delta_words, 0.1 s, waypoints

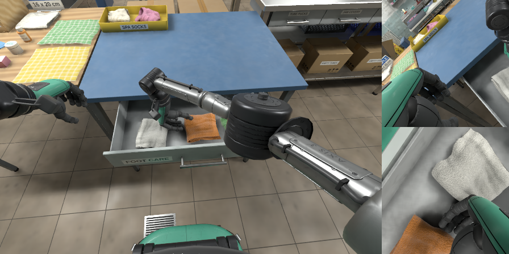R -28 545 389, 76 65 4, -65 76 -4, 45, tips 7 4 124, 21 64 125, 4 63 125, -13 68 122, -28 74 110. L -306 366 306, 1 99 14, -8 14 -99, 37, tips 15 -21 124, 21 -72 125, 4 -73 125, -12 -73 122, -28 -75 109. Base. Head -5 47. Camera 1267, 1 82 57, 100 -1 0

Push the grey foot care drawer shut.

R left 14 up 13 near 1 tipleft 6 open 1t500500500i500501501m500500500r500500500l500500500 L right 1 open 1t500500500i500499500m500499499r500500500l500500500 B500500500 E503500
